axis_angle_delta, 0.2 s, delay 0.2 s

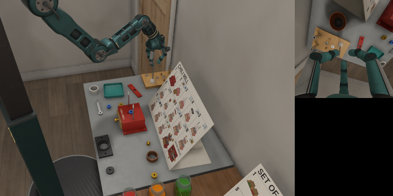R 588 -28 182, -2 -1 -100, -90 44 1, 30, tips 0 -23 152, 20 12 152, -20 12 152. Base. Camera -179 -985 1025, 45 59 -67, 81 -59 3

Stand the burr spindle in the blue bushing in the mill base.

position: 1.8 2.6 -1.7; rotation: 0.12 -0.19 0.97 4.8; gripper: 3.0; thumb: 0.0 0.0 0.0; index: 0.0 0.0 0.0; middle: 0.0 0.0 0.0
base: 0.0 0.0 0.0
